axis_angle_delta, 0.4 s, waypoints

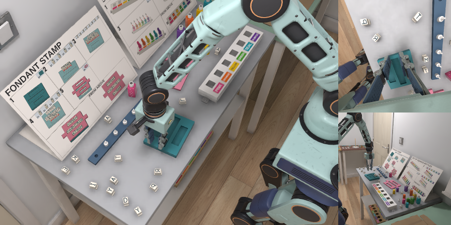R 437 250 77, 1 -1 -100, 100 7 1, 26. Base. Camera 75 722 1156, 30 -45 -84, -83 -55 0

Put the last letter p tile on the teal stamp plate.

position: -6.6 11.3 -1.4; rotation: 0.04 0.05 -1.00 6.3
base: 0.0 0.0 0.0
